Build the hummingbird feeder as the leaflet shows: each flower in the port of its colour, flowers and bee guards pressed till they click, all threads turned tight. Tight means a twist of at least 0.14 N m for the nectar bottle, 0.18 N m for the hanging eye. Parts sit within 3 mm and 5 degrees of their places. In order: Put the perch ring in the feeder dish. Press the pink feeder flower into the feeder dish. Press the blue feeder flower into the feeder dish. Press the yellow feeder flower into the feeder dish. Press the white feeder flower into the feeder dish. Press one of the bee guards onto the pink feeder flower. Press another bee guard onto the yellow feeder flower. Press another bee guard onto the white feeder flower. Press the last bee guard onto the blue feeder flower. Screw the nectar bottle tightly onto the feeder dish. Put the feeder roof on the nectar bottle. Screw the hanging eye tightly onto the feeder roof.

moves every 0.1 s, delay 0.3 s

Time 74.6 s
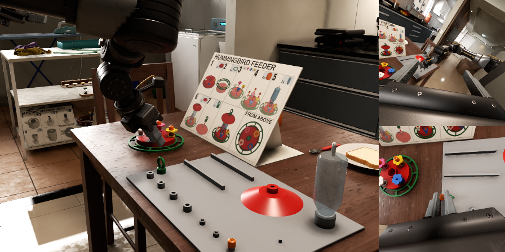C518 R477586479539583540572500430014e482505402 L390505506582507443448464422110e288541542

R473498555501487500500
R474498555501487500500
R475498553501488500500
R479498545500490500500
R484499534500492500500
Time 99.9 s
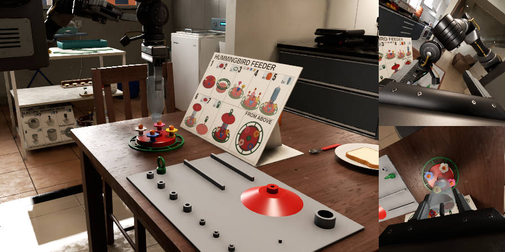C518 R472562528500600500461500592053e495468477 L448505538570507429436464432110e354541590

R500515500
R500510500
R500509500
R500506499
R500503500
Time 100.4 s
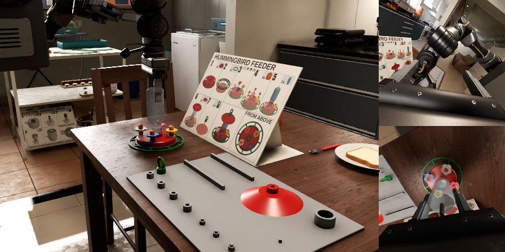C518 R473571527500600499461501592053e496474478 L449505538570507429436464432110e354541590

hold
hold
R500502500500525500500
R500502500500550500500
R500502500500564500500
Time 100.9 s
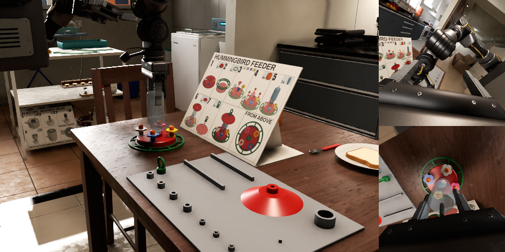C518 R472573527500600500461500592053e496475478 L448505538570507429436464432110e354541590

R500502500500565500500e502506499
R500502499499566500500
R500502499499566500500e499498501
R500502499499566500500
R500502499499567500500e499499501
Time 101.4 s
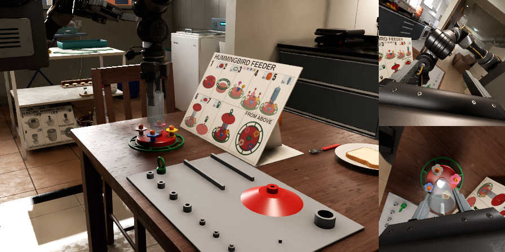C518 R472573527500600500544500590053e497479477 L449505538570507429436464432110e353541590

R500502499499566500500e499502501
R500502499499566500500e499498501
R500502499499566500500e499503501
R500502499499566500500e499501501
R500502499499566500500e499503501
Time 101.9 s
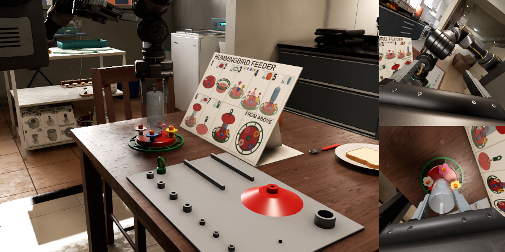C518 R472573527500600500600500500053e497479477 L449505538570507429436464432110e354541590

R500502499499566500500e499501501
R500502499499565500500e501500500
R500502499499565500500e499501501
R500502499499566501500e500501500
R500502499499566501500e501502499
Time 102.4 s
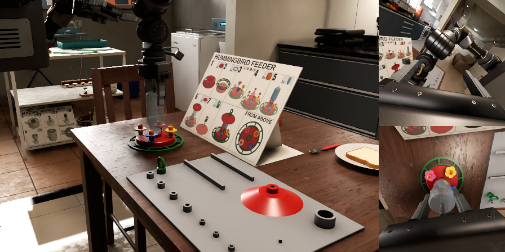C518 R472573527500600500544500410053e497479477 L448505538570507429436464432110e354541590

R500502500499566500500e501502500
R500502500499566500500e501503500
R500502500499566501500e499499501
R500502499499567500500e499501501
R500502499499565500500e499501501
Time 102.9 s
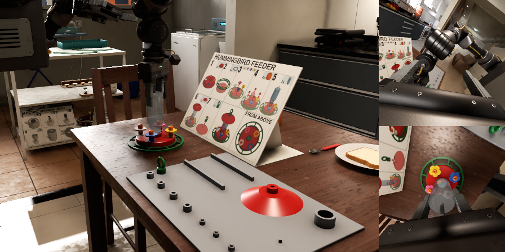C518 R472574527500600500431500428053e497480477 L448505538570507429436464432110e354541590

R501502499499566500500e502504499
R501502500500566500500
R501502500500562500500e504513497
R501502500499542501500
hold
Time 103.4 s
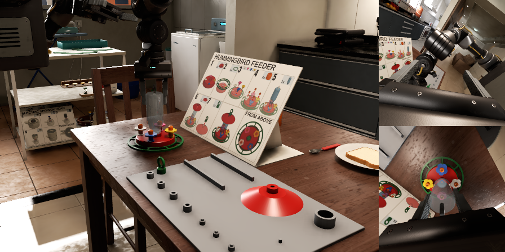C518 R472574527500600500402500520053e497481477 L448505538570507429436464432110e354541590

hold
R501502499500500500500
hold
hold
hold
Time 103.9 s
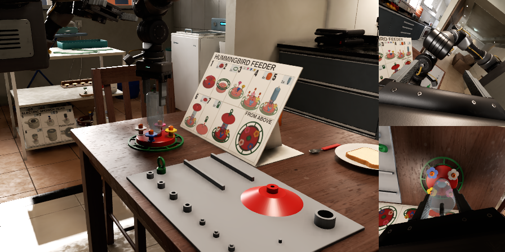C518 R472574527500600500422500563053e498483477 L448505538570507429436464432110e354542591

R501500499
R501500499500500500510
R501499499500500501509
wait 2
R500500500500496500500
R500500500500475500500
